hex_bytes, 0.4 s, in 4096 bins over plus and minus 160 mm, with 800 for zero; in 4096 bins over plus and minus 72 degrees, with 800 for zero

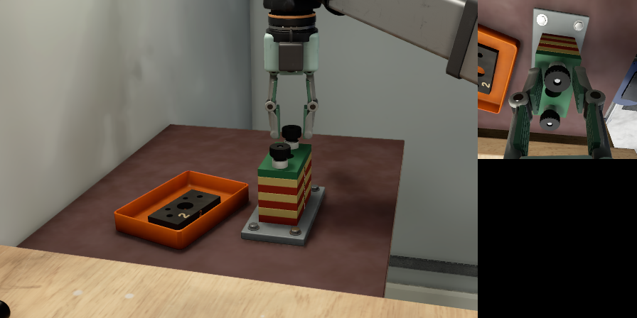R 67 277 830, 0 100 0, 99 0 -11, 33. Base. Camera 399, -1 36 93, 100 3 0

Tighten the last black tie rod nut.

8008008007FE8005B2A90800800800
